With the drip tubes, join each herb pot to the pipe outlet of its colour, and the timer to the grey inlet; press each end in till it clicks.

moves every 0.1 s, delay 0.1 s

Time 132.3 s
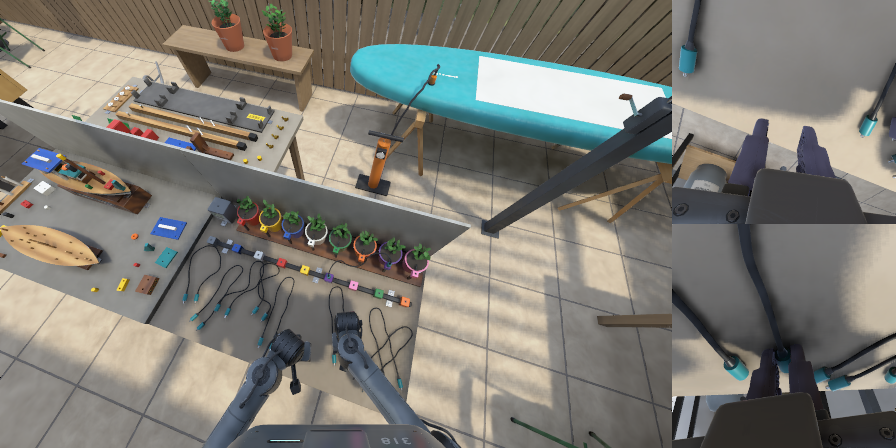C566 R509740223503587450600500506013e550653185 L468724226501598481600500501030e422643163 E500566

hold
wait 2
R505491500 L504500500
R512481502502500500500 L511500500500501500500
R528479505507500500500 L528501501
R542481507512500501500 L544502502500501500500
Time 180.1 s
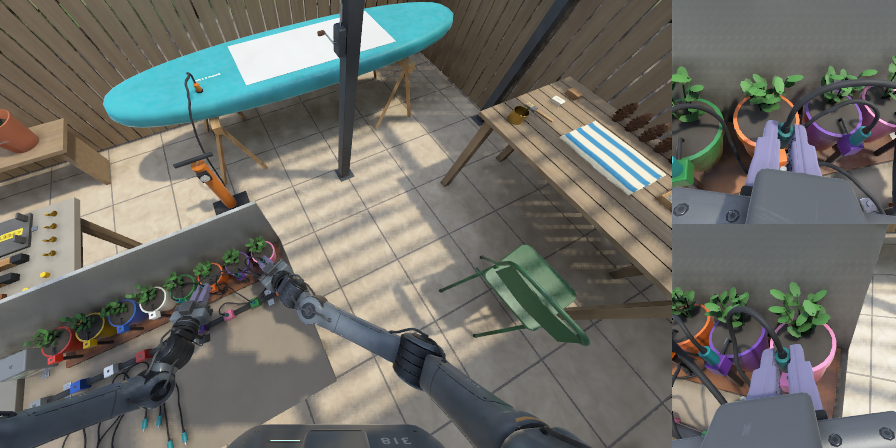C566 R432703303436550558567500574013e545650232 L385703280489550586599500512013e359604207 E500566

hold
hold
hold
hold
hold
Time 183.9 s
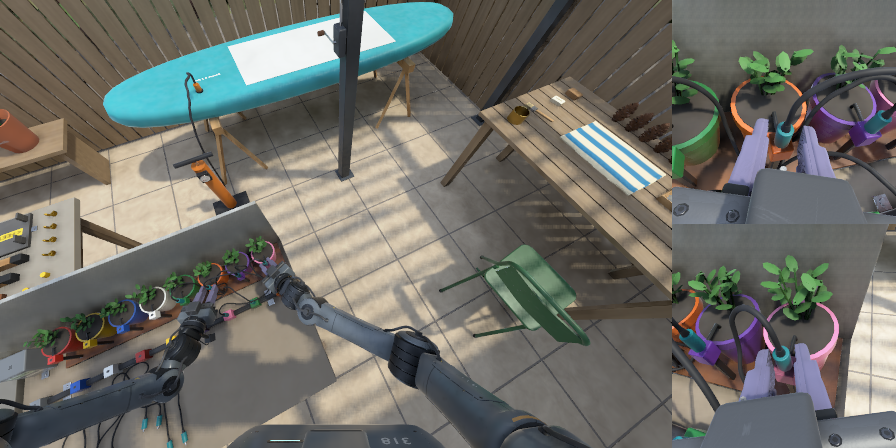C566 R432711303436550558567499574022e542649233 L385711281489550586599500512030e362610207 E500566

R497480503
R498481503 L500500500
R498487502
R499494500
hold
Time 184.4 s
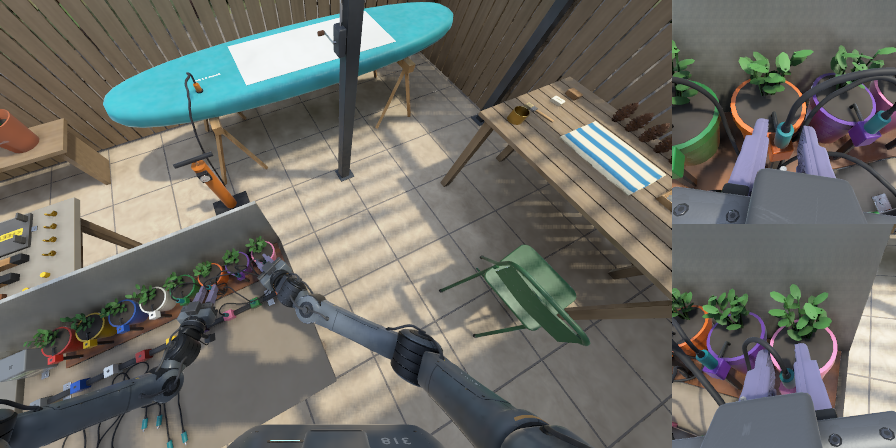C566 R431702304436550558567499574022e544649234 L385711281490550586599500512030e362610207 E500566

hold
R500501500500500500487
hold
hold
hold
hold
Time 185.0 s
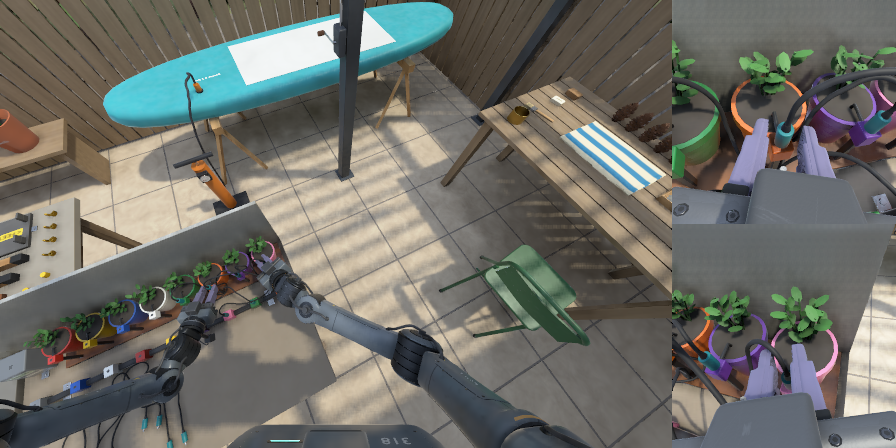C566 R431702304436550558567499574008e544649234 L385711281489550586599500512030e362610207 E500566

hold
R501504500499500500500
R502511499
R503515498499500499500
R505516496498500498500
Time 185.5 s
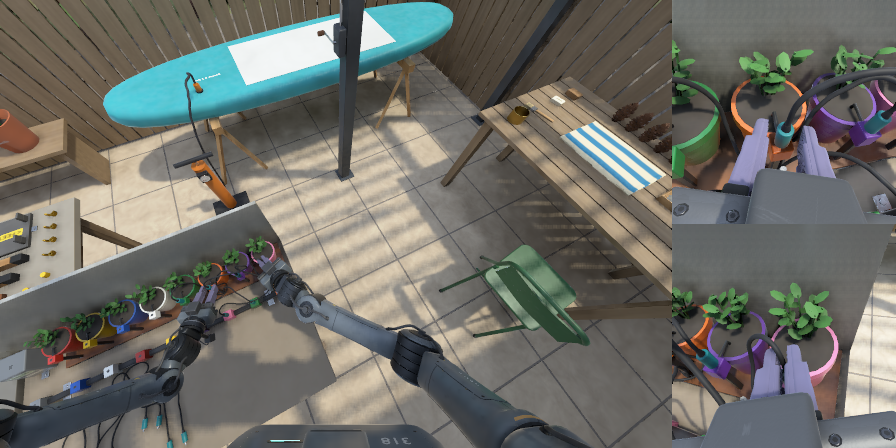C566 R431704304436550558567500574008e543649234 L385711281489550586599500512030e362610207 E500566

R507520494497500496500
R509525493496500495500
R509528492
R508527493497500496500
R506520495498500497500
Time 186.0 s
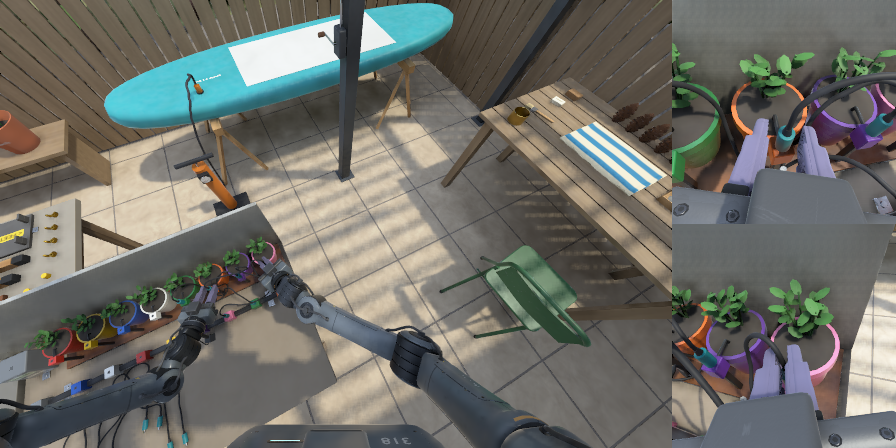C566 R431705304436550558567500574008e543650233 L385711281489550586599500512030e362611206 E500566

R502501497500500500500
hold
R501502497
hold
hold
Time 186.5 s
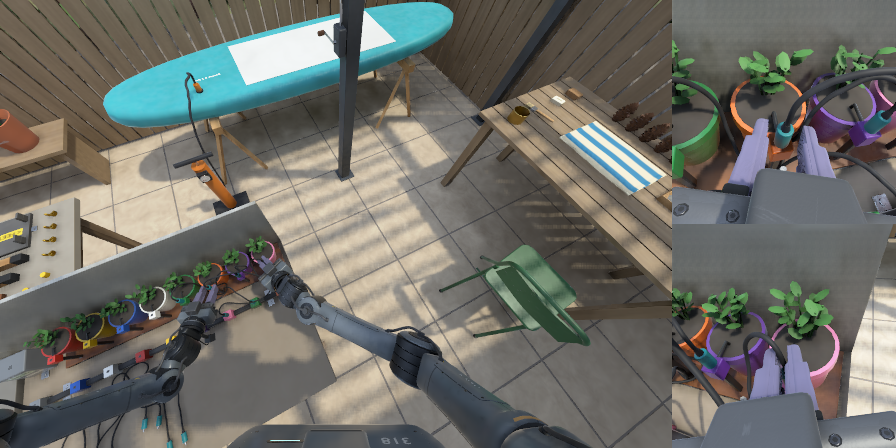C566 R431704304435548559567500574008e543649233 L385711281489550586599500512030e362610207 E500566

R501502497499500499522 L500501499
hold
hold
hold
hold
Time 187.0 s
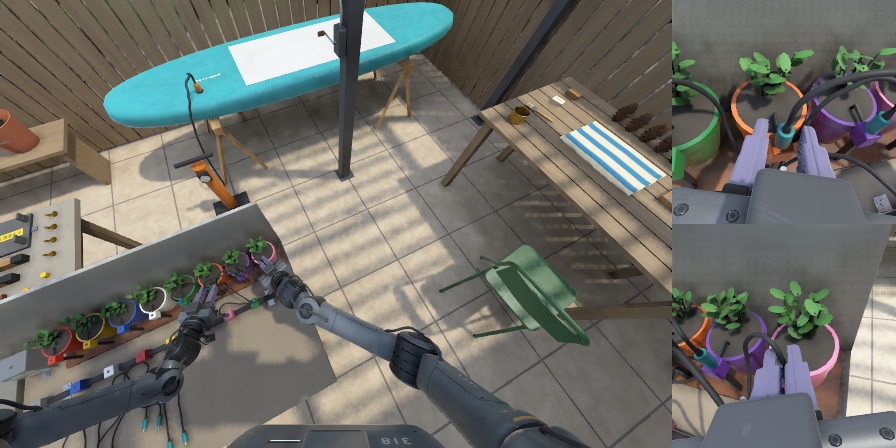C566 R431705303435549559567500574022e543649233 L385711281489550586599500512030e362610207 E500566

R501501500
hold
R502495498 L501496497
R507490494499500500500 L503490491499500500500
R518484485495502497500 L512484482495500499500
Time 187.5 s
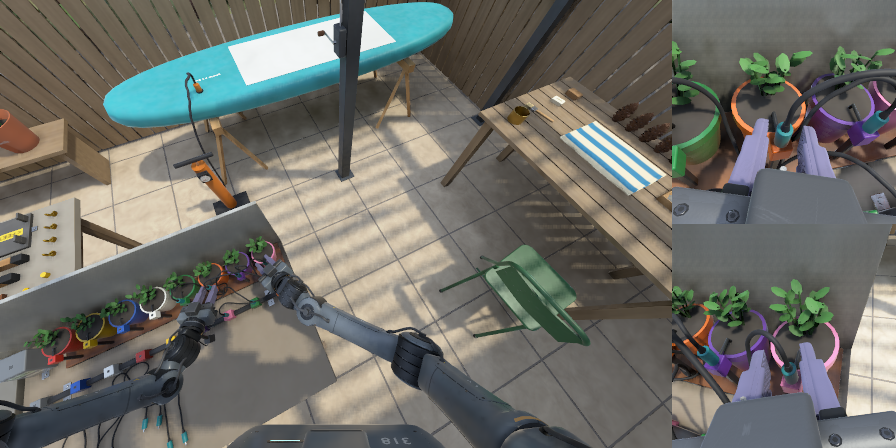C566 R432703302436550558567501574030e546650232 L386709279489551585599500512030e361608206 E500566

R529478475490505495500 L525478474490500499500
R540482467487507493500 L539481470486500499500
R547491462485508492500e535506477 L550491469483500498500
R551499459484508491500 L556500471483500497500
R552506458484508491500 L557505473483500497500
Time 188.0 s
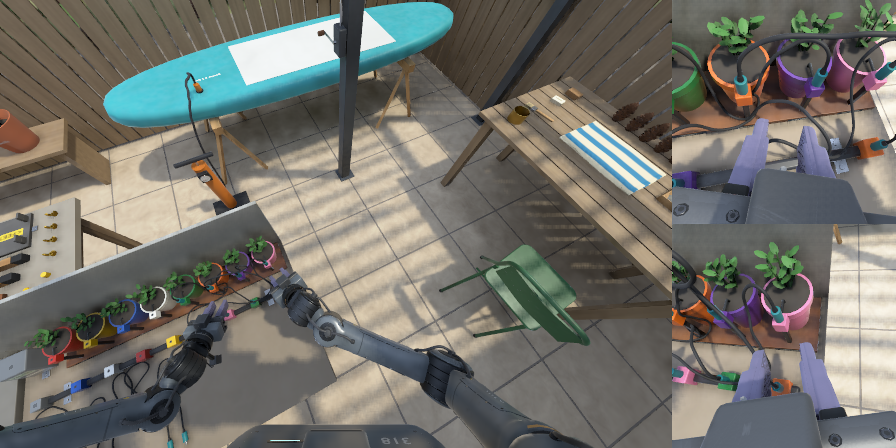C566 R454696284450571551576508564030e564654220 L408702263491572569599500512030e358602205 E500566

R551511457484509491500 L557509472483500498500
R550513458484509491500 L557511471483500498500e517534501
R550515458484508491500 L556512470483500498500e521537502
R551517458484508491500 L555513470483500498500e525539501
R551518457484509491500 L555516468483500498500e527539500
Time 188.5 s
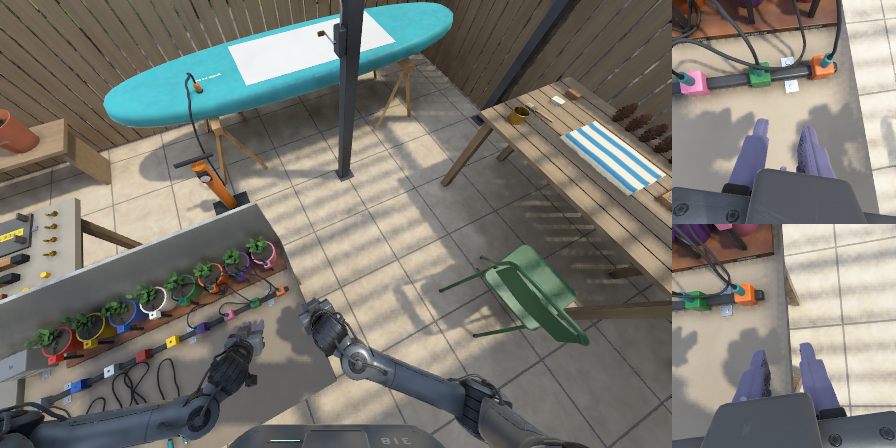C566 R482702261470590532587511548030e580653206 L439708247495591542599500513030e368621205 E500566

R550518457484509491500 L555517468483500498500e530537497
R549519458484509490500 L553517468483500498500e533534485
R549521458484508490500 L553519468482500498500e538532466
R548522458484508491500 L551521468482500498500e548531451
R547523458484508491500 L549523468483500498500
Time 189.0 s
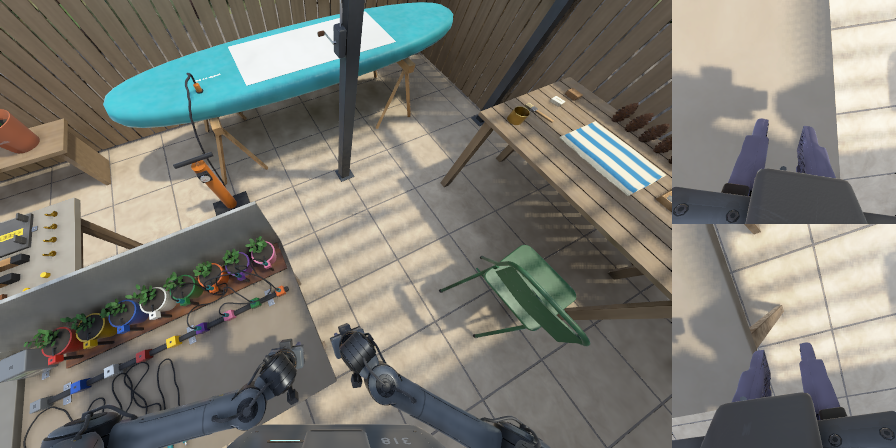C566 R509713238490599507595508531030e589648185 L468719230498599510599501512030e390640193 E500566

R541522463484508491500 L543523471483500497500
R533520471484508491500 L534521478483500497500
R522516479487507493500 L522518484486500498500
R514511487491505495500 L514512491491500499500
R507506495495503496500 L507506496495500499500
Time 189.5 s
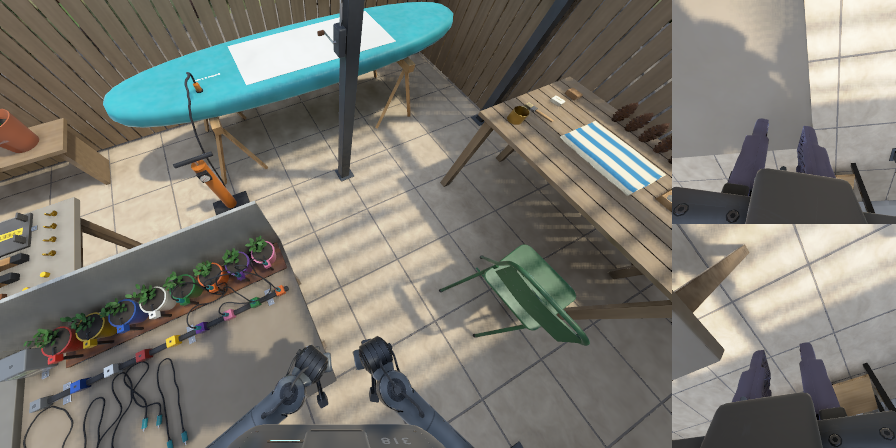C566 R525722223502598481599501517030e583644170 L485729218502598483599500512030e419647172 E500566

R502503499 L502502499
hold
hold
hold
B500502501
B498508503
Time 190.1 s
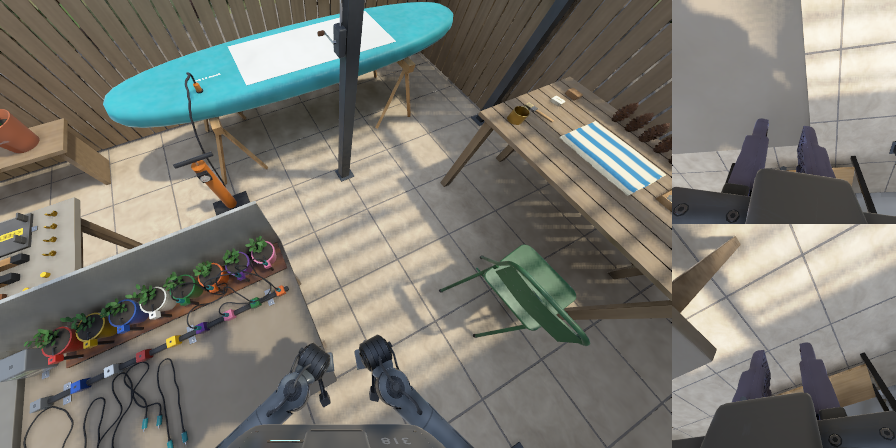C566 R526723222504598480599499516030e583645171 L486729218503598481599500512030e420647171 E500566

B497517507
B495525511
B493533514
B492540516
R499500499 B490547519
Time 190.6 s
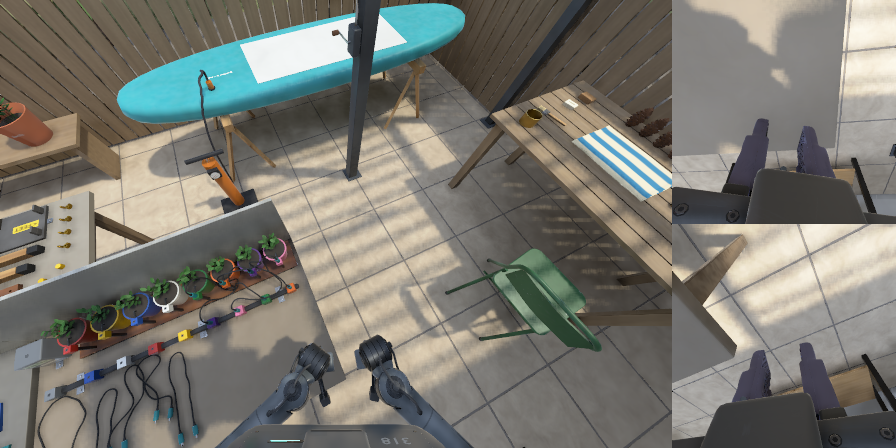C566 R526723222504598480599499516030e580645171 L486729218503598481599500512030e418647170 E500566

B489552522
B488557524
B487561526
B486564527
B485566528
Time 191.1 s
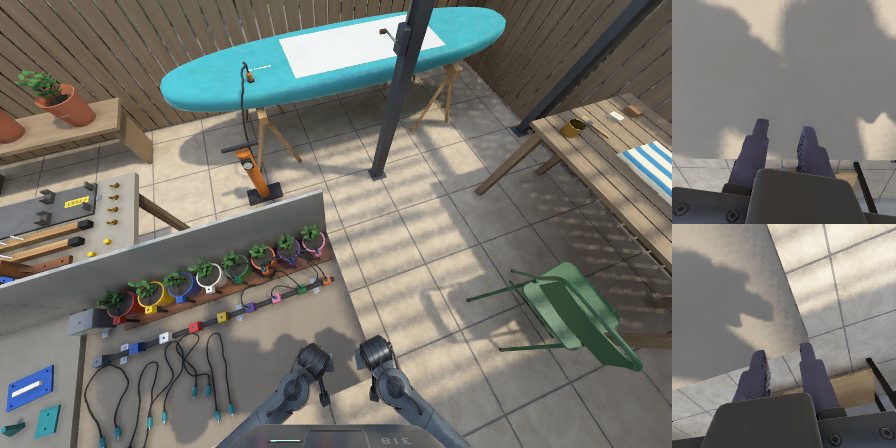C566 R526723222504598480599499516030e579645171 L486729218503598481599500512030e417647169 E500566

B485567529
B485568529
B485567528
B486565527
B487562526
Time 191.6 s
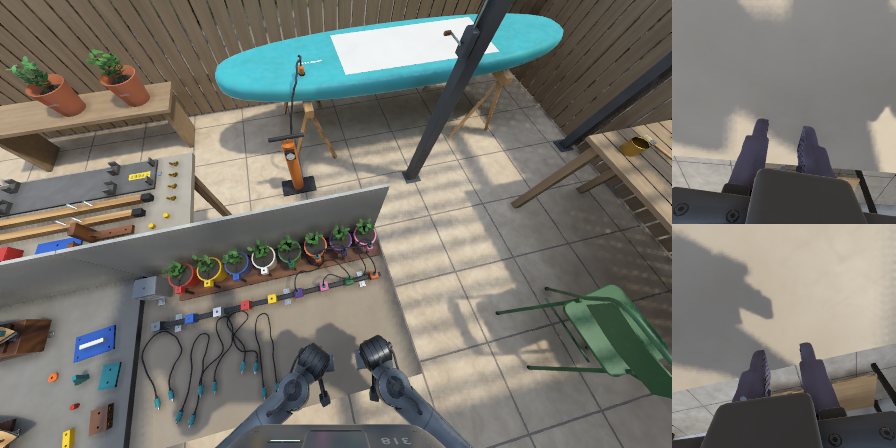C566 R526723222504598480599499516030e580645171 L485729218503598481599500512030e417647169 E500566

B488558525
B488553523
B489548520
B491542517
B493535515
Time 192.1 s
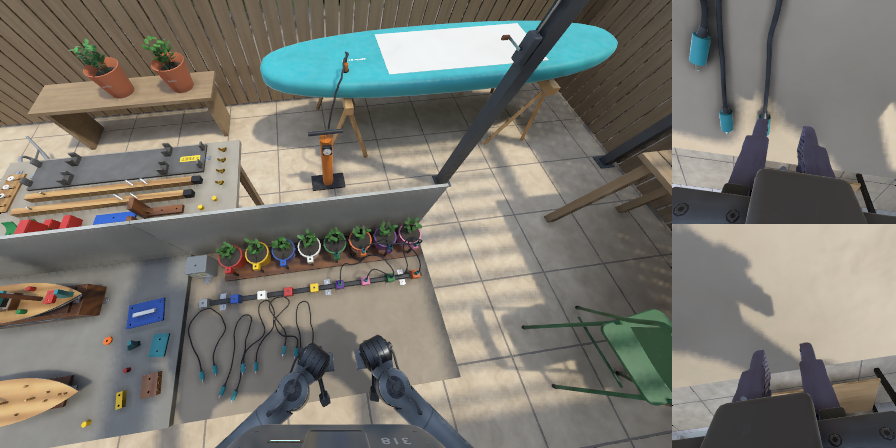C566 R526723222504598480599499516030e581645171 L485729218503598481599500512030e419647170 E500566

B495527512
B496519508
B498511505
hold
hold
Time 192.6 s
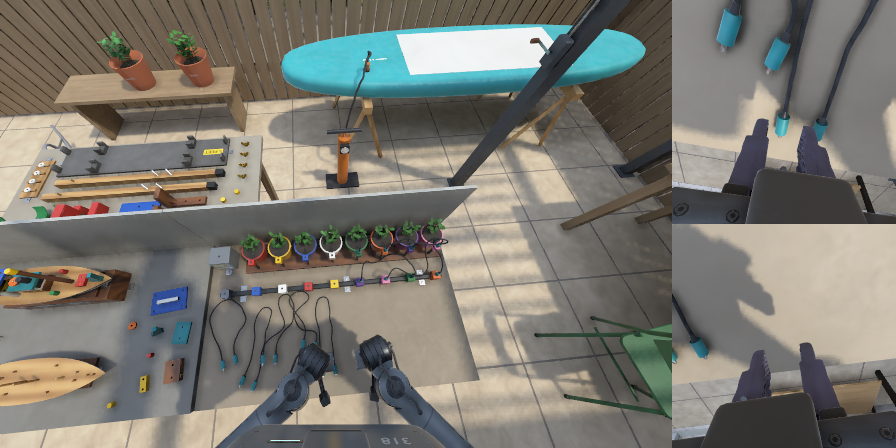C566 R526723222504598480599499516030e583645171 L485729218503598481599500512030e421647171 E500566

hold
hold
hold
hold
hold
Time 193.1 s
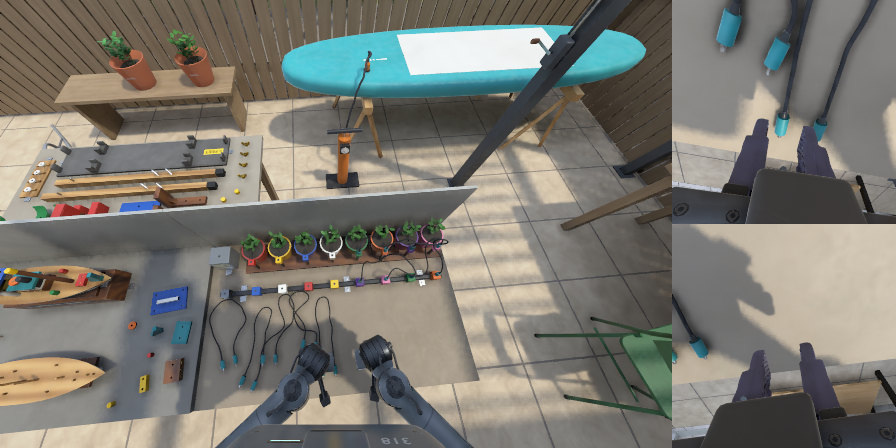C566 R526723222504598480599499516030e583645171 L485729218503598481599500512030e421647171 E500566

L501508495493500499500
L501516489486500499500
L503520487482501498500
L502520490482501498500
L501515494486500499500
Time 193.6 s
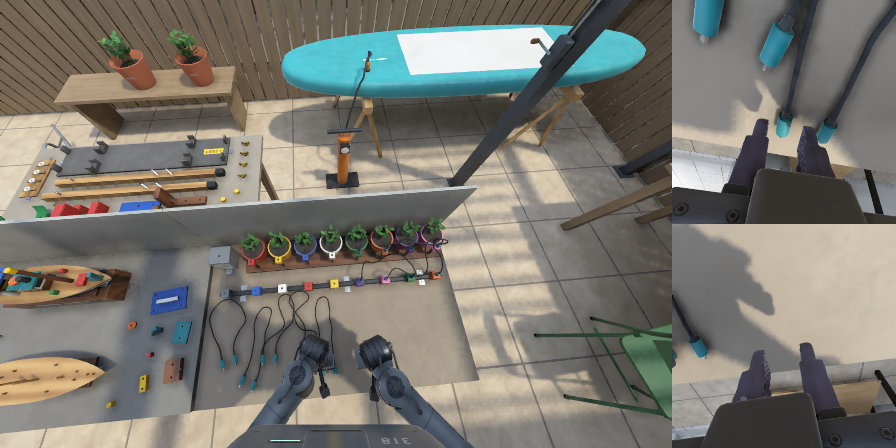C566 R526723222504598480599499516030e583645171 L486738213505590458599500511030e440647168 E500566

L500509497491500499500
L499506498
L500504499
hold
L500501501
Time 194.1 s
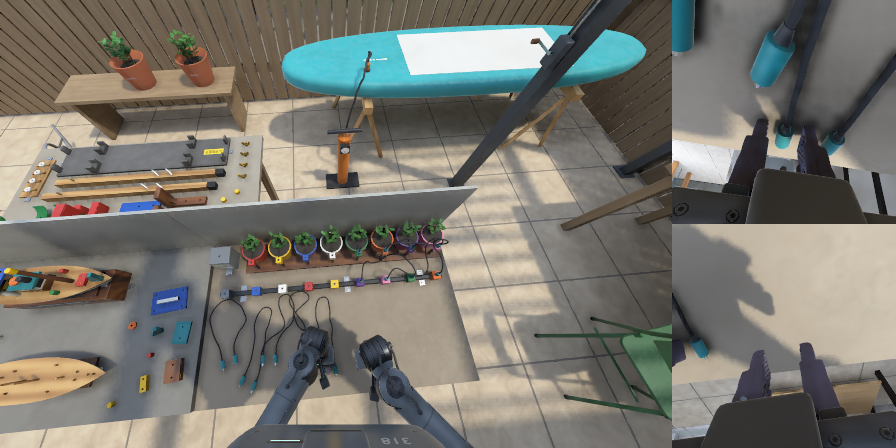C566 R526723222504598480599499516030e583645171 L486741212506587450599500511030e445648170 E500566

hold
L500501501500500500470
hold
hold
hold
hold
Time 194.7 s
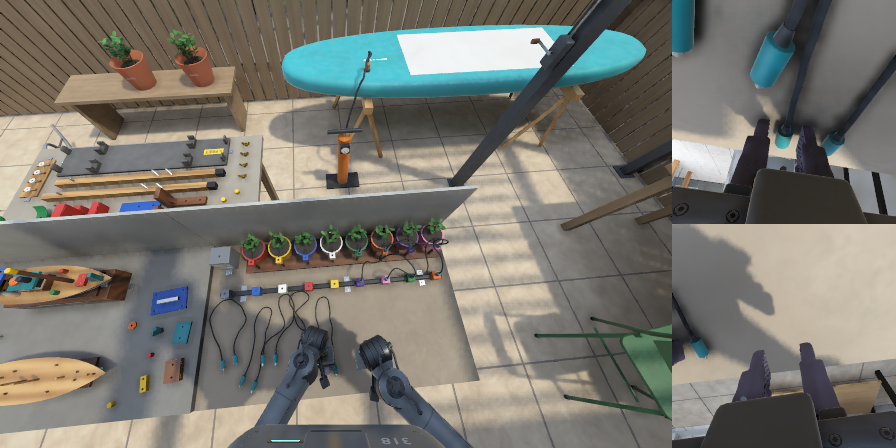C566 R526723222504598480599499516030e583645171 L486741212506586450599500511014e446648171 E500566

hold
hold
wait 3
R496500499 L495491500501500500500
R489500498 L488481500502500500500
R471501496 L473479500507500501500
